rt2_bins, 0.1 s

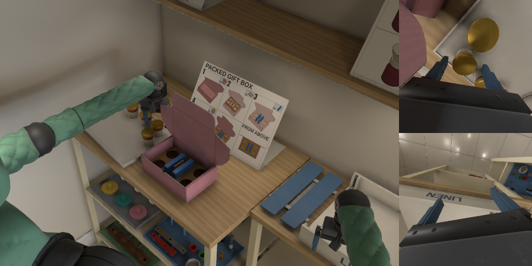R 598 -673 136, 0 0 -100, -1 100 0, 110. L 1029 108 69, 0 0 -100, -11 99 0, 77. Base. Camera -239 -563 1225, 71 27 -65, 36 -93 0

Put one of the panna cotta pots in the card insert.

0 128 128 128 128 128 128 0 128 128 128 127 128 128 168 128 128 128
